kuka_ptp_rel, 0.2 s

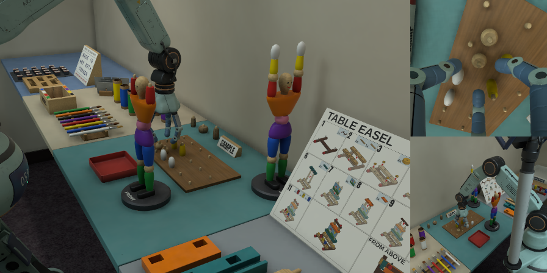R joints -26 46 97 -6 32 20, 450 238 69, -1 -1 -100, 98 20 -1, 48, tips 0 -32 147, 28 16 147, -28 16 147. Torso joints 287. Base. Camera 318 -963 593, 20 90 -40, 98 -20 2

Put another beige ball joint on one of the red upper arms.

PTP_REL {A1 0.03, A2 0.82, A3 -0.26, A4 -0.08, A5 -0.56, A6 0.06}
GRIP(49.0)
